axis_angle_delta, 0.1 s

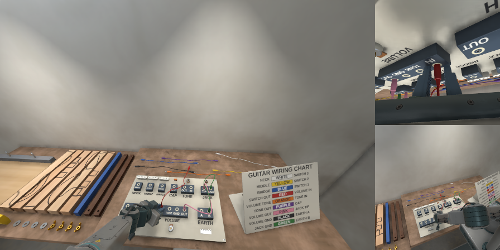R 332 314 56, 56 -32 -76, 50 86 1, 21. Base. Camera 13 155 769, 85 5 -53, 6 -100 0

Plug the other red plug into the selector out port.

position: -0.6 0.4 0.8; rotation: -0.71 -0.70 0.10 0.3
base: 0.0 0.0 0.0
